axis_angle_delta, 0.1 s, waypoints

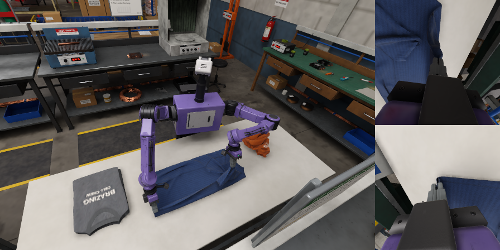R 579 -372 881, 42 9 -90, -88 -19 -43, 4. L 452 131 995, 28 6 -96, 94 20 29, 2. Base. Camera 1011 -362 1909, -71 22 -67, 23 97 7

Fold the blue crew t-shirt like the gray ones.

right position: -1.0 -0.2 -0.3; rotation: 0.23 -0.97 0.00 5.5; gripper: 0.0
left position: -2.5 -1.1 -1.6; rotation: 0.20 -0.98 0.02 1.4; gripper: 0.0
base: 0.1 0.0 0.0
